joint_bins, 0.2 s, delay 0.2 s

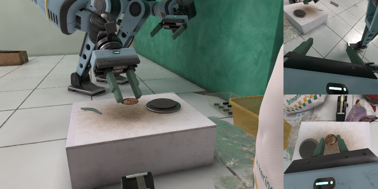R joints 39 35 -26 81 -24 -39 -95, 505 -441 159, 62 -34 -71, -48 -88 0, 39. L joints 39 8 -18 97 63 -85 93, 373 20 274, -22 -82 -52, -97 22 7, 110. Torso joints 40. Camera 772 -813 310, -50 81 -31, 85 52 -2

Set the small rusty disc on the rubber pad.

138 117 119 119 123 130 122 69 128 128 128 128 128 128 128 255 128
